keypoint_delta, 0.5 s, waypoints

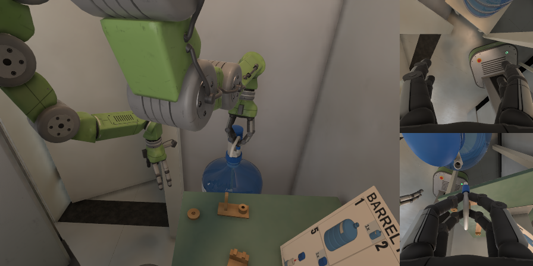R 126 470 676, -12 95 -29, 93 0 -38, 5, tips 18 -11 147, 18 10 147, -18 6 146, -18 -5 146. L -179 660 726, 0 100 0, 47 0 -88, 126, tips 18 74 147, 18 -74 147, -18 -74 147, -18 74 147. Base. Camera 636, -1 54 84, 100 1 0

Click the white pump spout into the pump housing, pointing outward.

R489495539527501490521501506t500509496i500486493m500489495r500512494 L500500500500500500500500500 B500500500
